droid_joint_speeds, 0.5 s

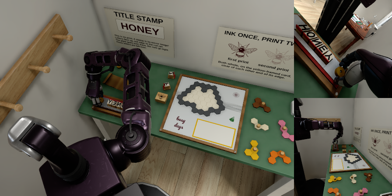R joints 91 34 -115 71 135 -80 -116, 474 -147 39, 0 -1 -100, -77 64 0, 30, tips 13 18 104, 20 61 106, 5 60 106, -8 34 55, -18 33 50. Torso joints 673. Base. Camera -216 -122 980, 51 -19 -84, -49 -87 -10

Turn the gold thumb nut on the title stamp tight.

[0.00, 0.17, 0.03, 0.18, 0.03, 0.29, 0.37, 0.94, 0.001, 0.005, 0.000, 0.000, -0.012, -0.002, 0.000, -0.019, 0.000, 0.000, 0.000, 0.000, 0.000, 0.000, 0.000, 0.000, 0.000, 0.000, 0.000]
